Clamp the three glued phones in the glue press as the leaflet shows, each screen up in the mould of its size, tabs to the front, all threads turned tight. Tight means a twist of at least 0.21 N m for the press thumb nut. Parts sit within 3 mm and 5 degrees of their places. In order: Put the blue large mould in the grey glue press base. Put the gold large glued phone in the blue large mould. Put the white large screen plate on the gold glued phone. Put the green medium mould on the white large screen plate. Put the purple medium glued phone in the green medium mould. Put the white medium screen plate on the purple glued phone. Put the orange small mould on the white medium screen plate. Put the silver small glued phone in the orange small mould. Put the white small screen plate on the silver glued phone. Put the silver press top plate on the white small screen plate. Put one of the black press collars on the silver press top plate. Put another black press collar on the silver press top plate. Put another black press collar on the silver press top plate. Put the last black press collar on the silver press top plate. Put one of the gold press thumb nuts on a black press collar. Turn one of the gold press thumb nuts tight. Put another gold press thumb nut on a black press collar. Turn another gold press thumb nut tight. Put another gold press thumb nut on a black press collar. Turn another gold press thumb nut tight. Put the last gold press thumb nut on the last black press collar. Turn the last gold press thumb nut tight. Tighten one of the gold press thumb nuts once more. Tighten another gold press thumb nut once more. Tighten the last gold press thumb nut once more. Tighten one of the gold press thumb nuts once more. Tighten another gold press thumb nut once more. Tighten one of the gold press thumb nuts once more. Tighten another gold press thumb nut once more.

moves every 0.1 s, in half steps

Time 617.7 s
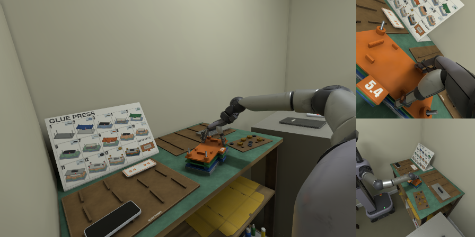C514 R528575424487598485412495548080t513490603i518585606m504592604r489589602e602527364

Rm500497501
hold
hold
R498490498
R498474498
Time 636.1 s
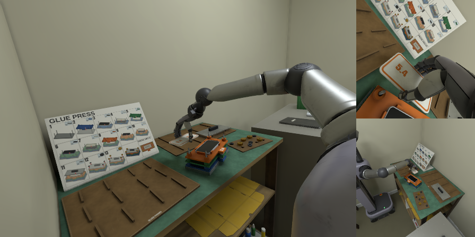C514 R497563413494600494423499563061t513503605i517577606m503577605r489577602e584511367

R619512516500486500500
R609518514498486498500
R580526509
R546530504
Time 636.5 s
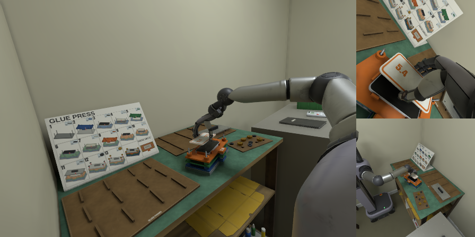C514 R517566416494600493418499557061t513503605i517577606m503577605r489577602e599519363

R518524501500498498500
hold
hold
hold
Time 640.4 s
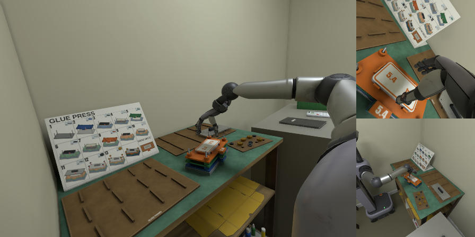C514 R520561415495600493416500554074t513496605i517583606m503583605r489583603e602519362

B502490500
B504479500
B507467500
B509457501
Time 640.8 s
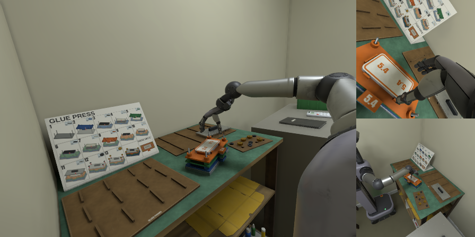C514 R527561423495600493416500554074t513496605i517583606m503583605r489583603e607519369

B510449501
B511443500
B513439500
B513437501
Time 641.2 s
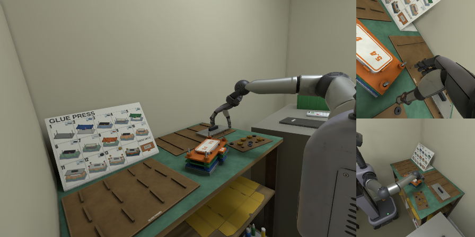C514 R542561441495600493416500554074t513496605i517583606m503583605r489583603e623519388

B513437501
B512439500
B511444500
B510451501
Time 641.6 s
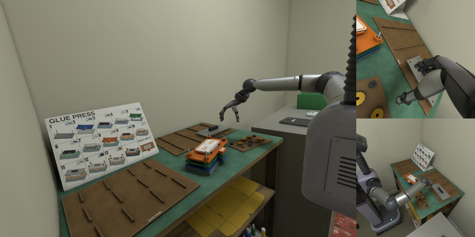C514 R561561465495600493416500554074t513496605i517583606m503583605r489583603e641519409

B509459501
B507468500
B504478500
B502490500
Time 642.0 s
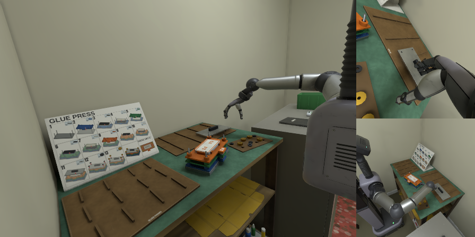C514 R569561475495600493416500554074t513496605i517583606m503583605r489583603e650519421

hold
hold
hold
hold
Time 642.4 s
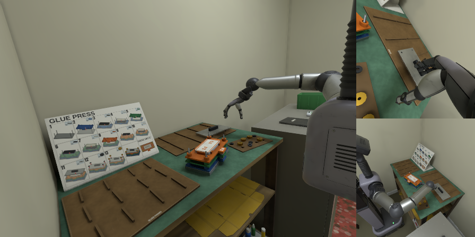C514 R568561474495600493416500554074t513496605i517583606m503583605r489583603e650519421

hold
hold
hold
R488504512500506500500t500506500i500496500m500495500r500495500
R472512529500512500500t500512500i500490500m500488500r500489500
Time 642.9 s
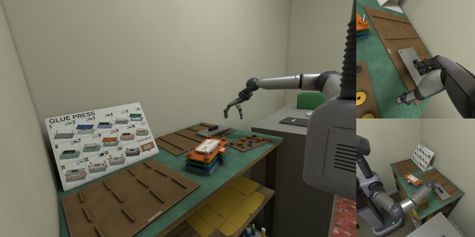C514 R568561475495600493416500554072t513497605i517582606m503582605r489582603e650519422

R454522551500520500500i500490500r500489500
R439528566500526500500t499510500i500491500m500488500r500489500
R431532577500530500500t500511500i500491500m500488500r500489500
R426534582502532500500i500491500m500495500r500495500
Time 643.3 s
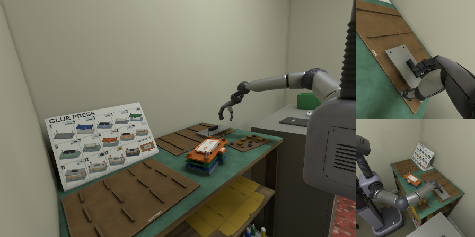C514 R559566486494600493425500566045t513511605i517569606m503567606r489568603e636515426

R428532580502532500500t500503500i500496500m500495500r500495500
R433530575502530500500t500503500i500495500r500497500
R446524559502524500500t500502499i500496499m500497499
R460516541502518500500t500502500i500497500m500499500
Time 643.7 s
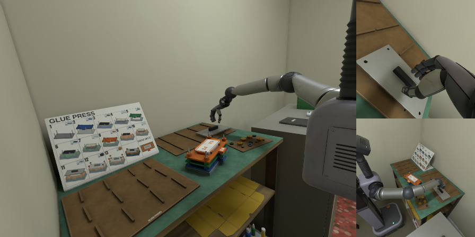C514 R547571499493600494438501578033t513516605i517562606m503562605r489563603e616517430

R478508522i500499500
hold
R498498502
hold
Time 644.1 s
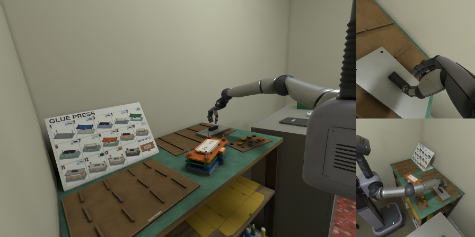C514 R544573502493600495441500581032t513517605i517561606m503562606r489563603e611519431

hold
R498516498
R498534500e499522506
R498544500
R500540500
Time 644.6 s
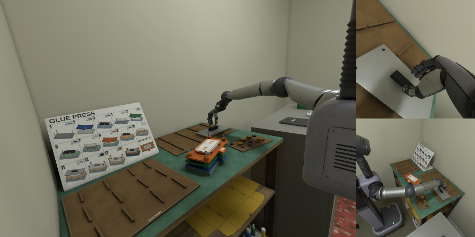C514 R544578503493600495441500581032t513517605i517561606m503562606r489563603e610522431

R500532498
R501526496
R500516498
hold
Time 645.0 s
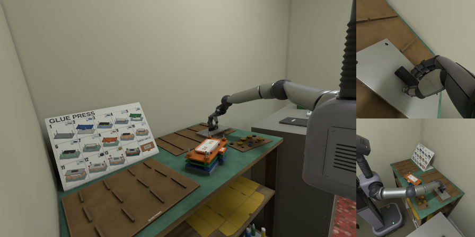C514 R544583503493600495441500581032t513517605i517561606m503562606r489563603e610524432

R498500498
hold
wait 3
Rt500506500i500493500m500494500r500494500
hold
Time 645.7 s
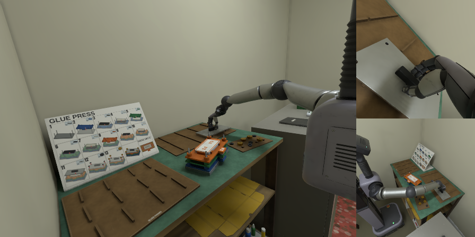C514 R544583503493600495441500581030t513518605i517560606m503561606r489561603e610524432

Rt500506500i500493500m500494500r500494499
Rt500505500i500493500m500494500r500494499
Rt500505500i500493500m500494500r500494500
Rt500505500i500493500m500494500
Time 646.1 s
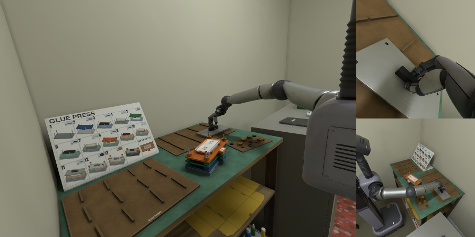C514 R544583503493600495441500581015t513524605i517551606m503553606r489553602e610524432

Rt500501499i500497499m500494499r500495500
Rt500503499i500496499m500498499r500494500
Rt501517495i500488496m500496498r500492500
Rt503531486i499482492m501493496r501496498
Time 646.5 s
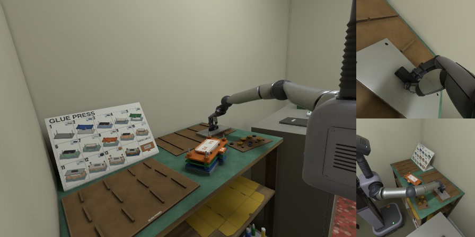C514 R544583503493600495441500581012t513524605i518549606m503550605r489548603e610524432

Rt505540478i499477488m501490495r501493497
Rr501492497
R500490498t505538479i501477488r501494497
R500476498r501493497
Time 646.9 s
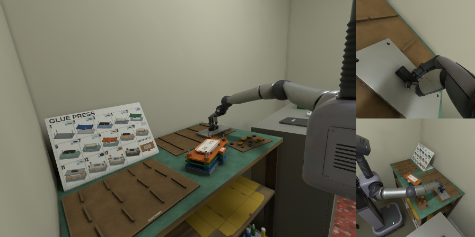C514 R544583503493600495441500581010t513526604i516548606m504549605r489548603e610524432

R500458498
R498438498
R499430496
R499440496
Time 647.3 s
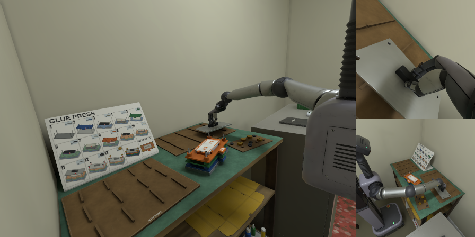C514 R544575503493600495441500581009t514526605i518549606m504549605r489547602e611521431

R501458496
R500476498
hold
hold
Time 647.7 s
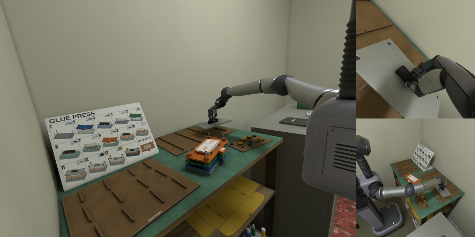C514 R544571503493600495441500581009t514526605i518549606m504549605r489547602e610519431

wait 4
R501492494
hold
hold
hold
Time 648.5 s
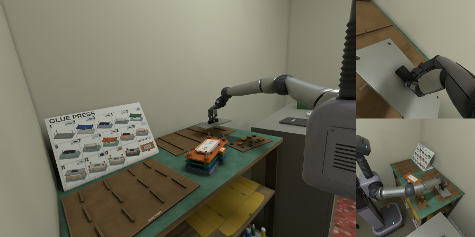C514 R544571503493600495441500581009t514526605i518549606m504549605r489547602e611519431

hold
R492486476500498500500
R486476455500494500500
R475464426500490500500e530464489
R469454405500486500500
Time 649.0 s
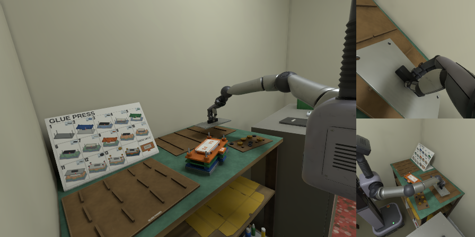C514 R542568496493600495439500579009t514526605i518549606m504549605r489547602e614515430

R463452390500484500500t502537479i498476488m500492496r501493497
R463452383500484500500
R461458379500482500500
R459466379500482500500e514460478
